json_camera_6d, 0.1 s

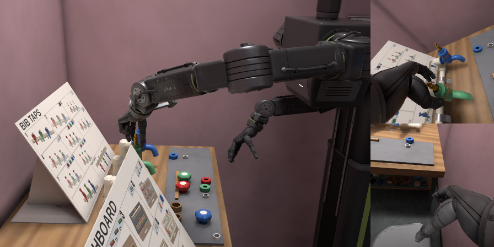R 216 128 1452, 6 97 -23, -89 16 43, 81, tips 13 -10 103, 18 89 104, 3 90 105, -11 90 102, -24 88 86. L -143 51 1133, -3 94 33, 57 29 -77, 49, tips 13 -7 104, 20 -68 105, 6 -70 105, -9 -34 53, -18 -33 47. Camera 570, 3 -94 -33
{"right": {"position": [0.216, 0.128, 1.452], "rotation": [-0.455, -0.174, -0.873, -0.888, 0.156, 0.432], "gripper": 0.081, "thumb": [0.013, -0.010, 0.103], "index": [0.018, 0.089, 0.104], "middle": [0.003, 0.090, 0.105], "ring": [-0.011, 0.090, 0.102], "little": [-0.024, 0.088, 0.086]}, "left": {"position": [-0.143, 0.051, 1.133], "rotation": [0.820, -0.167, 0.547, 0.571, 0.288, -0.769], "gripper": 0.049, "thumb": [0.013, -0.007, 0.104], "index": [0.020, -0.068, 0.105], "middle": [0.006, -0.070, 0.105], "ring": [-0.009, -0.034, 0.053], "little": [-0.018, -0.033, 0.047]}}

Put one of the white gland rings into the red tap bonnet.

{"right": {"position": [0.216, 0.128, 1.452], "rotation": [-0.455, -0.173, -0.873, -0.888, 0.156, 0.432], "gripper": 0.081, "thumb": [0.013, -0.010, 0.103], "index": [0.018, 0.089, 0.104], "middle": [0.003, 0.090, 0.105], "ring": [-0.011, 0.090, 0.102], "little": [-0.024, 0.088, 0.086]}, "left": {"position": [-0.142, 0.022, 1.122], "rotation": [0.820, -0.169, 0.546, 0.571, 0.286, -0.769], "gripper": 0.044, "thumb": [0.013, -0.010, 0.105], "index": [0.020, -0.068, 0.105], "middle": [0.005, -0.068, 0.105], "ring": [-0.009, -0.034, 0.054], "little": [-0.018, -0.033, 0.047]}}
